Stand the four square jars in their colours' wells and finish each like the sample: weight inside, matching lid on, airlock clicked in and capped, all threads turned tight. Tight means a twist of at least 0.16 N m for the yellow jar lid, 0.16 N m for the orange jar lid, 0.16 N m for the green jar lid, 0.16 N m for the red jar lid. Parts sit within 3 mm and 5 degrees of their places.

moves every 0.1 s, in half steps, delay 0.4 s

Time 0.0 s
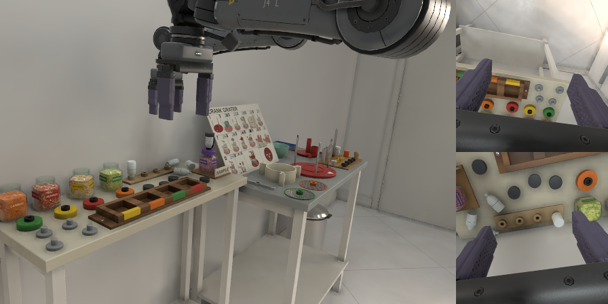C514 R454541521500600500443500418094e540476494 L481527416500600500443500418094e544483352

hold
B499500495
B498501483
B497502467
B495503453
B494504442
B493504435
B493504433
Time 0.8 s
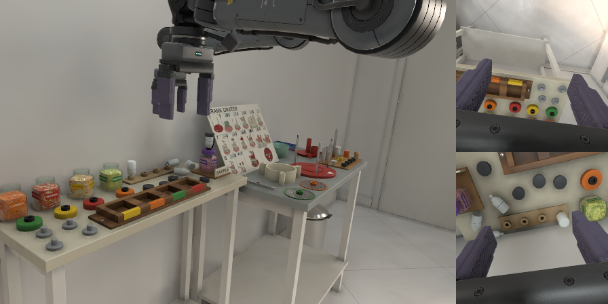C514 R458541524500600500440500420094e542476495 L482527418500600500440500420094e543483352

B493504436
B494504443
B495503454
B497502468
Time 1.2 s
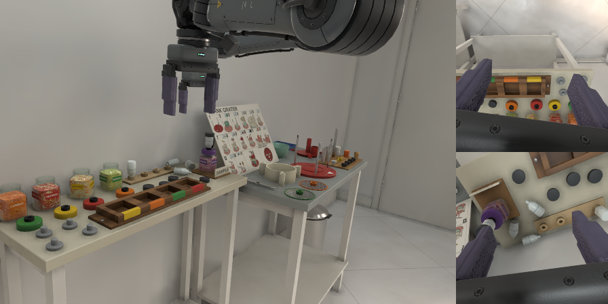C514 R479541538500600500426500432094e556476494 L483527430500600500426500432094e532483353

B498501483
hold
hold
hold
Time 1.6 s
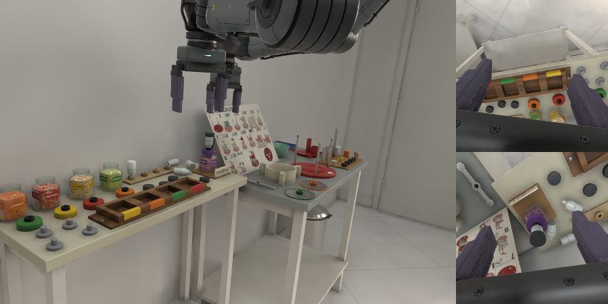C514 R500541547500600500416500445094e569476491 L486527440500600500416500445094e521483357

hold
hold
R500502500 L500502500
R500510500e500510500 L500510500e500510500
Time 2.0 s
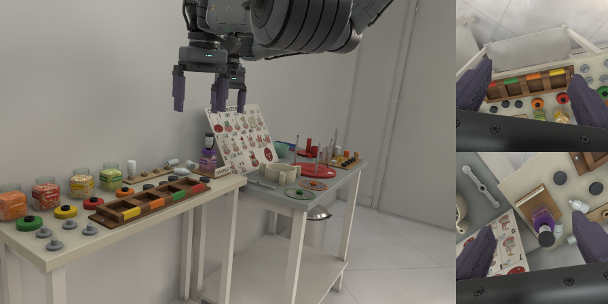C514 R502541548500600500415500447094e572476490 L487527441500600500415500447094e519483357

R500522500e500524500 L500522500e500524500
R500536500e500536500 L500536500e500536500
R500548500e500540500 L500548500e500540500
R500550500e500540500 L500550500e499540498
R500544500e500540500 L500546500e499540498
R498538501e500540500 L500540500e500540500
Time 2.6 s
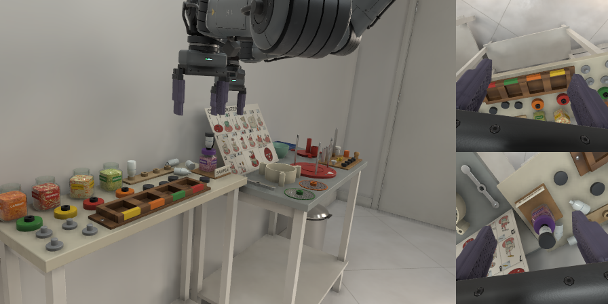C514 R503544548500600500415500447094e571478490 L487530441500600500415500447094e520486357

R500540500e500540500 L500538500e502540499
R500540500e500540500 L500538500e500540500
R500540500e500542500 L500540500e500540500
R500538500e500542500 L500540500e500540500
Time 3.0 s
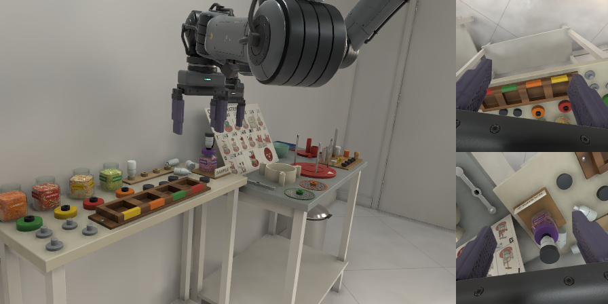C514 R503555548500600500415500447094e571487490 L487540441500600500416500447094e519495357

R500532500e502542499 L500532500e500540500
R500520500e502534499 L500518500e501532502
R500506500
hold
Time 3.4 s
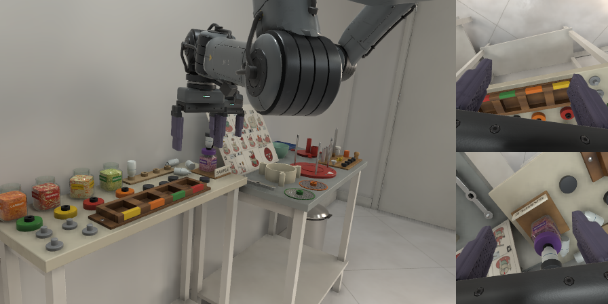C514 R503564548500600500415500447094e571496490 L487549441500600500415500447094e519504357

hold
hold
hold
L474506501501498502474
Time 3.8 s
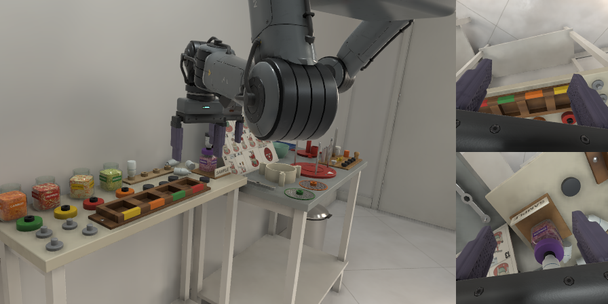C514 R503568548500600500415500447094e572503490 L487554441500600500415500447094e520510357

L444512502502494504500
L421518501504492503500
L408520501504490503500
L402520504503488505500
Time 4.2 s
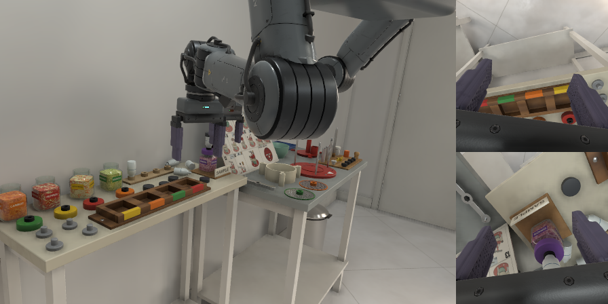C514 R503568548500600500415500447094e572502490 L486554441500600500416500446094e520510357

L398520504503490507500
L397520502503490505500
L400520503503488505500
L401520504503488507500
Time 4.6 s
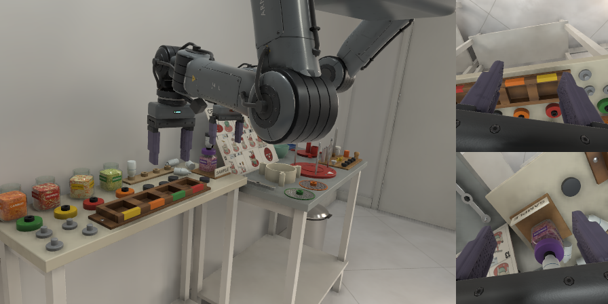C514 R503568548500600500415500447094e572502490 L468558442498600502419500441068e523513366

L400520503505490506500
L400520503504490505500
L400520503503490505500
L397520502503490505500
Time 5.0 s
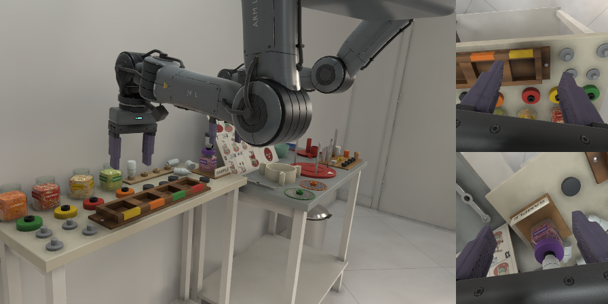C514 R503568548500600500415500447094e572502490 L446562442494600504425499434068e518517379

L397520502504488505500
L398518504505488506500
L400518503505490506500
L399520501504490505500
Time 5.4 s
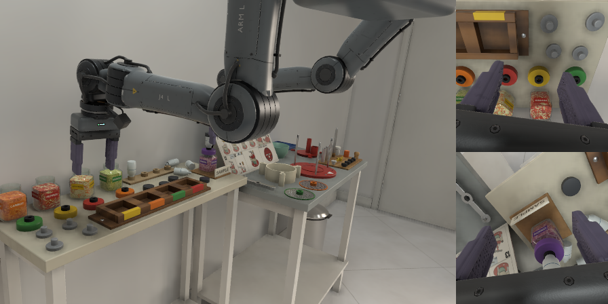C514 R503568548500600500415500447094e572502490 L424567443491599507430498428068e508519391

L400520503504490505500
L404516503504490505500
L415516502503490505500
L435518502503494505500
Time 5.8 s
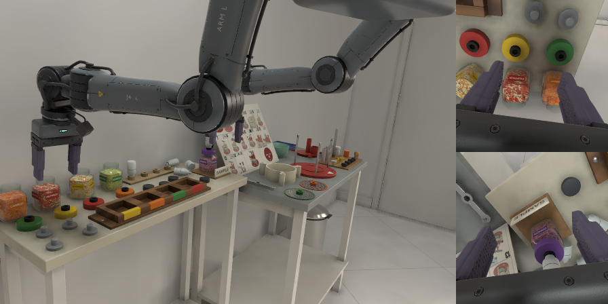C514 R503568548500600500415500447094e572502490 L402572443487599510436500423068e494518401

L459520502502496504500
L480512500
hold
L499500498
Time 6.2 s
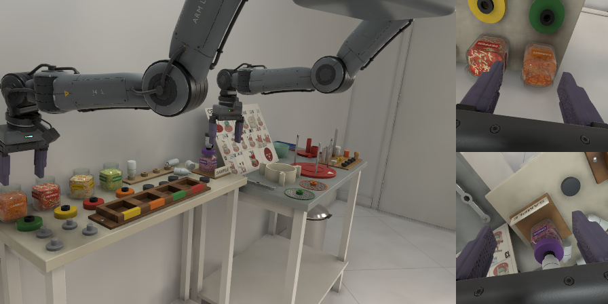C514 R502568548500600500415500447094e572502490 L382576444484598511442500418068e477512408

L499500498500500500500
hold
hold
L495522503
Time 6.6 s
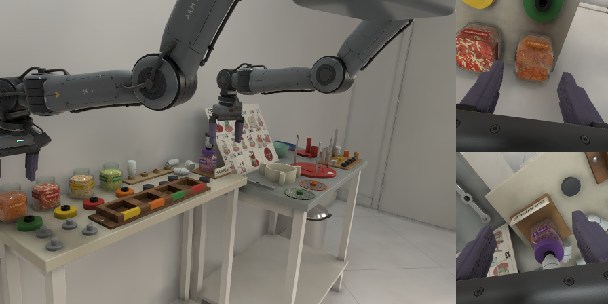C514 R503568548500600500415500447094e572502490 L378578444483598512443500418068e472510410

L489542505
L487548506
L490546507
L494540505
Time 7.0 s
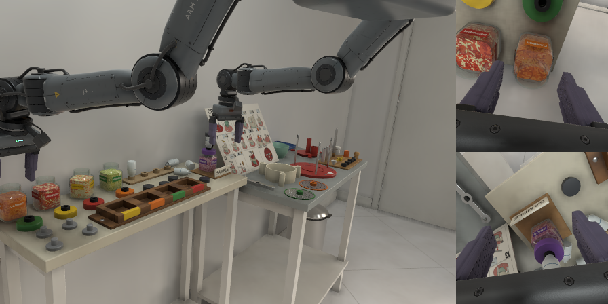C514 R503568548500600500415500447094e572502490 L378578444483598512443500418068e472510410

L495530503
L496516502
hold
hold
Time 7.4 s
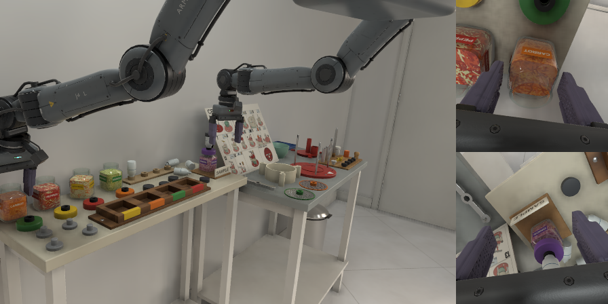C514 R502568548500600500415500447094e572502490 L375589446483598512443500418068e467507411

L501500502500500500460
L500500500500500500460
L500498500500500500460
hold
L500500500500500500460
L500502500500500500490
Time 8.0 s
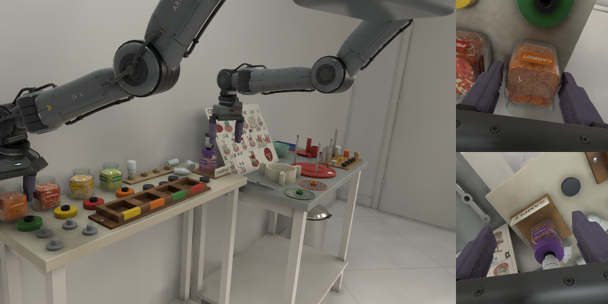C514 R503568548500600500415500447094e572502490 L375593446483598512443500418068e464505412

L500500500500500500490
L500494500500500500490
L500480500
L501450502
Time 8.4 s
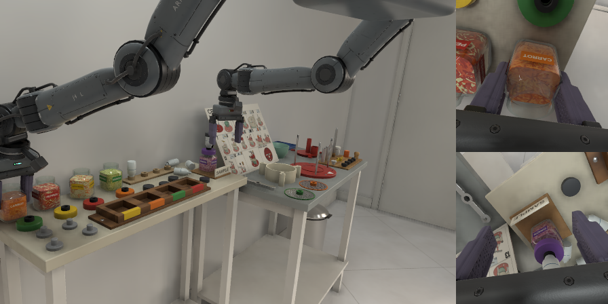C514 R503568548500600500415500447094e572502490 L375592446483598512443500418056e464505412

L505424502
L519408507
L532406512
L552420522
L569440530
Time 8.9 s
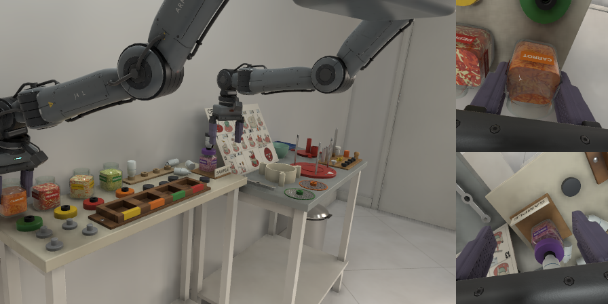C514 R503568548500600500415500447094e572502490 L375589446483598512443500418056e466507411

L584466534
L592488536
L595506537
L594520536
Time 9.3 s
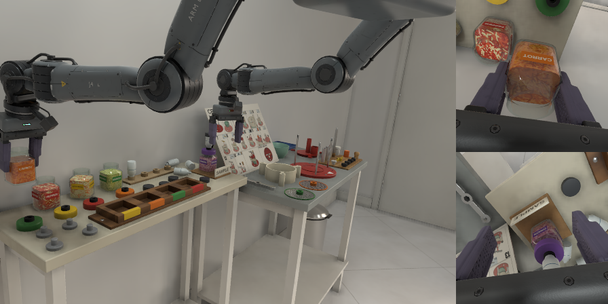C514 R502568548500600500415500447094e572502490 L382568449483598512443500418056e476512409

L591528535
L589532536
L589534536
L589534534
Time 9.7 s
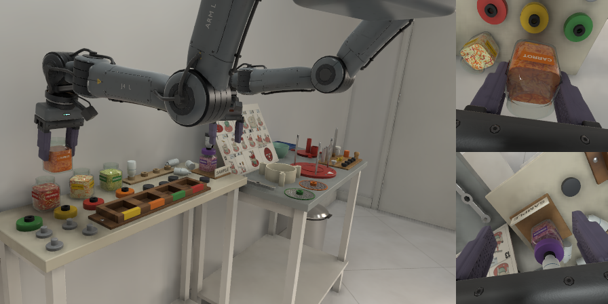C514 R503568548500600500415500447094e571502490 L402564456483598512443500418056e489516404

L589536534
L587534535
L581532531
L572530526
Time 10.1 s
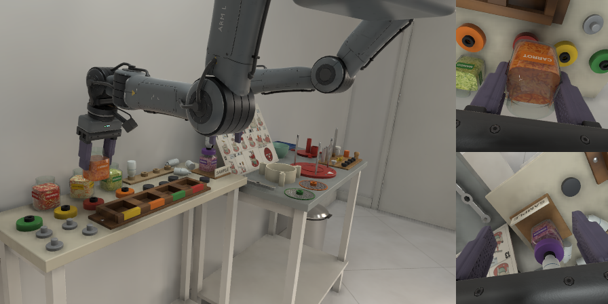C514 R503568548500600500415500447094e572502490 L422571464483598512443500418056e499518398

L552526522
L533524513
L514512507
hold
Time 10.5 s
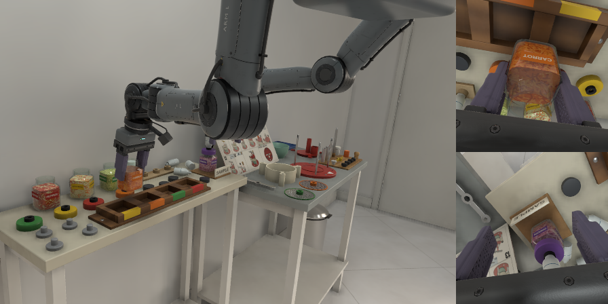C514 R503568548500600500415500447094e572502490 L442579471483598512443500418056e504519393

L500498500500502500500
hold
hold
L498500501
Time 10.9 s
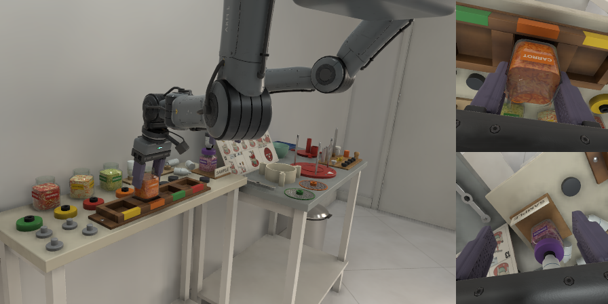C514 R503568548500600500415500447094e572502490 L450584475483598512443500418056e505519392

L499502503
L499506503
L501508502
L500508500
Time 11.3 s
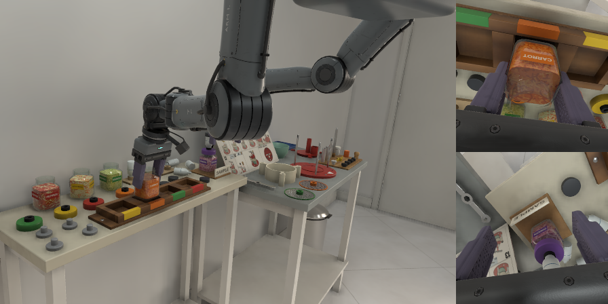C514 R503568548500600500415500447094e572502490 L450584475483598512442500418056e505519392

L500510500
L500510500
L501508502
L500508500
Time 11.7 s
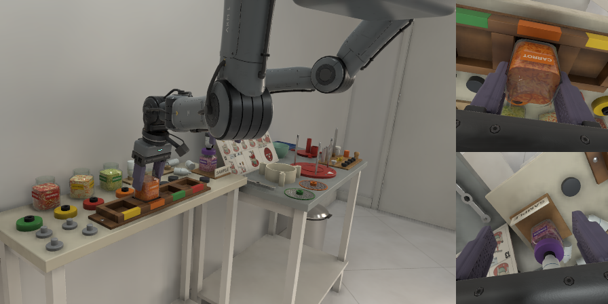C514 R503568548500600500415500447094e572502490 L450586475483598512442500418056e506519393

L500510500
L500510500
L500508500
hold
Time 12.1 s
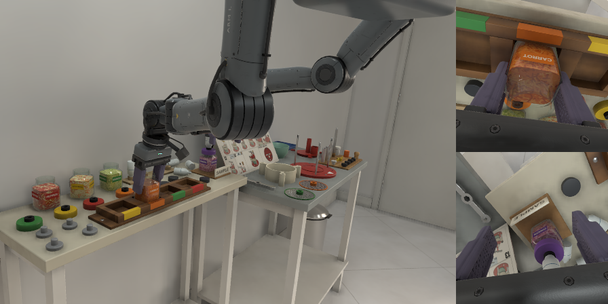C514 R503568548500600500415500447094e572502490 L450588475483598512442500418056e506519394

hold
L500498500
hold
hold
hold
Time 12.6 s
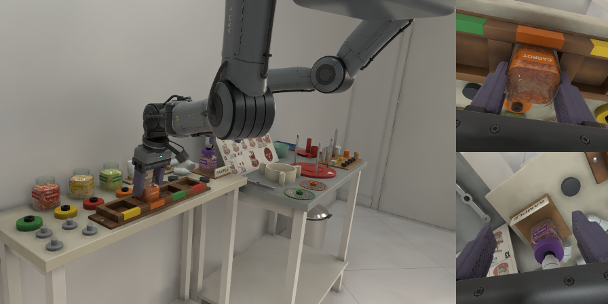C514 R503568548500600500415500447094e572502490 L450590475483598512442500418056e507519394

L500500500500500500512
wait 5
L500498500
L503480496
L503458496
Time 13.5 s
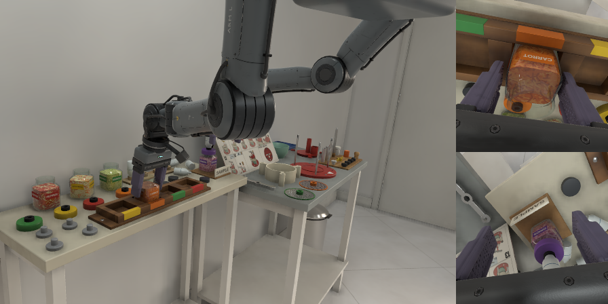C514 R503568548500600500415500447094e572502490 L450590475483598512442500418068e507519394

L484450512
L460454536
L439468555500498500500
L429484562
L428492562
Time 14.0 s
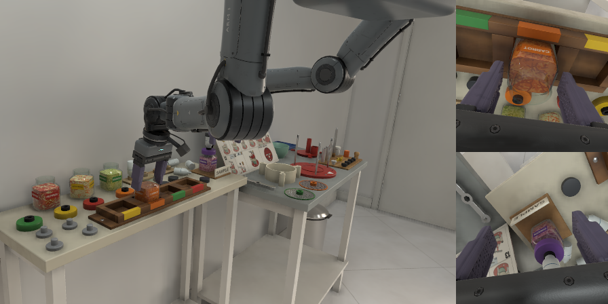C514 R503568548500600500415500447094e572502490 L450584475483598512442500418068e506519392

L428492562
L432492558
L439492553
L452500540
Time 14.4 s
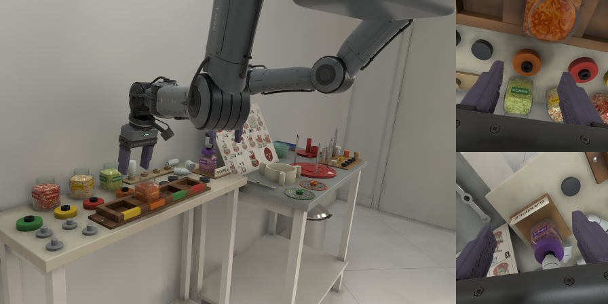C514 R503568548500600500415500447094e572502490 L437578487483598512443500418068e497518404

L467510529
L484510514
hold
hold
